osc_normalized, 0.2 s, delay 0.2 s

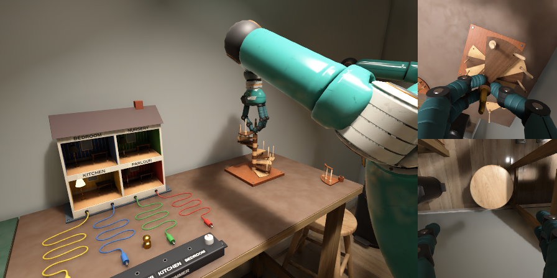R 498 -453 957, 0 0 -100, 0 100 0, 126, tips 0 -75 146, 12 74 147, -12 74 147. L 563 39 970, -5 -3 -100, 96 29 -5, 6, tips 0 11 145, 12 -10 146, -12 -14 146. Base. Camera -67 642 1183, 81 -51 -29, -54 -84 -2

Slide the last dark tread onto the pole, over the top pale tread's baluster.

[0.000, 0.000, 0.000, 0.000, 0.000, 0.000, -1.00, 0.000, 0.000, 0.000, 0.000, 0.000, 0.000, 0.000, 0.000, 0.000, 0.000, 0.000, 0.000, 0.000, 0.000, 0.000, 1.00, 0.000, 0.042, 0.024, 0.000, -0.025, 0.012, 0.000, -0.040, 0.019, 0.000, 0.000, 0.000]
